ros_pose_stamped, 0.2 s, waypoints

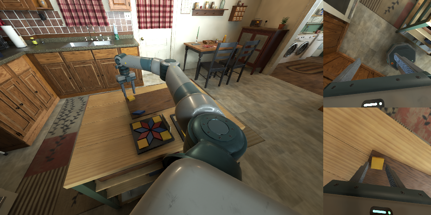R 689 -554 62, 0 0 -100, -31 -95 0, 65. L 377 438 259, 0 0 -100, 0 -100 0, 128. Base. Head -59 41. Camera 98 -72 544, 39 -64 -66, -85 -52 0
right_pose: {position: {x: 0.6887, y: -0.5536, z: 0.0624}, orientation: {x: 0.987, y: -0.158, z: -0.002, w: 0.001}}
right_gripper: {position: 0.0655}
left_pose: {position: {x: 0.3770, y: 0.4383, z: 0.2586}, orientation: {x: 1.000, y: 0.001, z: -0.001, w: 0.000}}
left_gripper: {position: 0.1280}
base: {forward: 0.0000, left: 0.0000, turn_left: 0.000}
head: {pan: -1.021, tilt: 0.714}

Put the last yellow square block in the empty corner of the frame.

right_pose: {position: {x: 0.6896, y: -0.5537, z: 0.0616}, orientation: {x: 0.987, y: -0.158, z: -0.001, w: 0.001}}
left_pose: {position: {x: 0.3773, y: 0.4384, z: 0.2584}, orientation: {x: 1.000, y: 0.001, z: -0.001, w: 0.000}}
